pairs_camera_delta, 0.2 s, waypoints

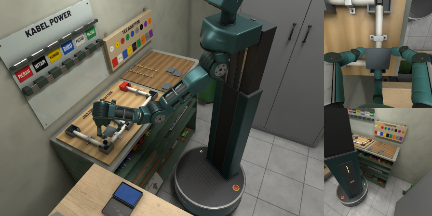R -264 113 1164, 11 64 76, 53 61 -59, 59, tips 0 -39 152, 34 20 152, -31 18 152. Base. Camera 1823, -6 -73 -68

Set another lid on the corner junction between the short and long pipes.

position x=-18 y=+38 z=-16 rotation rx=-5.3 ry=-1.6 rz=+1.7 grip=-15 thumb thumb_x=+0 thumb_y=+9 thumb_z=-2 index index_x=-10 index_y=-10 index_z=-3 middle middle_x=+8 middle_y=-5 middle_z=-2 | base forward=+0 left=+0 turn_left=+0.0
